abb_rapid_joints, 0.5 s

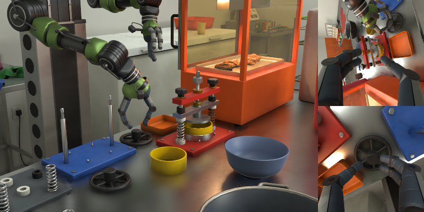R joints -16 -7 83 35 -50 120, 424 -70 65, 1 1 -100, -51 -86 -1, 36, tips 0 -26 144, 12 27 146, -12 26 146. L joints -8 -36 132 10 -84 -26, 346 106 268, 66 -50 -56, -50 27 -82, 40, tips 0 29 145, 12 -28 146, -12 -28 146. Torso joints 837. Base. Camera 1282 -932 488, -63 72 -29, 75 66 0
T_ROB_R: MoveAbsJ [-16.0,-6.6,83.4,35.1,-50.5,120.5], vmax, fine, tool0;
T_ROB_R: g_MoveTo 35.6;
T_ROB_R: Set_thumb [0.0,-26.2,144.2];
T_ROB_R: Set_index [11.5,27.1,145.8];
T_ROB_R: Set_middle [-11.5,25.9,145.6];
T_ROB_L: MoveAbsJ [-8.3,-35.7,132.0,10.3,-83.9,-25.7], vmax, fine, tool0;
T_ROB_L: g_MoveTo 39.6;
T_ROB_L: Set_thumb [0.0,28.9,145.4];
T_ROB_L: Set_index [11.5,-27.9,146.5];
T_ROB_L: Set_middle [-11.5,-27.9,146.5];
Set_torso [836.8];
Set_base [0.0,0.0,0.0];

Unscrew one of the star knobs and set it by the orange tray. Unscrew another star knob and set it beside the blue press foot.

T_ROB_R: MoveAbsJ [-19.6,-0.5,99.0,21.9,-61.8,149.3], vmax, fine, tool0;
T_ROB_R: g_MoveTo 39.9;
T_ROB_R: Set_thumb [0.0,-29.2,145.2];
T_ROB_R: Set_index [11.5,28.1,146.8];
T_ROB_R: Set_middle [-11.5,28.0,146.6];
T_ROB_L: MoveAbsJ [-16.6,-5.5,116.7,-22.2,-109.7,-76.8], vmax, fine, tool0;
T_ROB_L: g_MoveTo 40.2;
T_ROB_L: Set_thumb [0.0,29.0,145.1];
T_ROB_L: Set_index [11.5,-28.2,146.5];
T_ROB_L: Set_middle [-11.5,-28.2,146.5];
Set_base [0.1,-0.1,0.0];
